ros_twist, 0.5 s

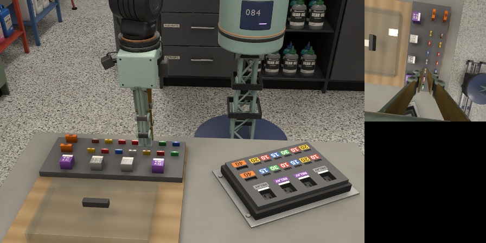R 923 -340 86, 0 0 -100, -100 0 0, 16. Base. Camera 1729 -198 659, -84 -5 -55, -6 100 0

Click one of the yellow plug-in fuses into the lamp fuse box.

twist: {linear: {x: -0.001, y: -0.001, z: -0.055}, angular: {x: 0.00, y: 0.00, z: 0.00}}
gripper: {position: 0.016}
cmd_vel: {linear: {x: 0.000, y: 0.000}, angular: {z: 0.000}}
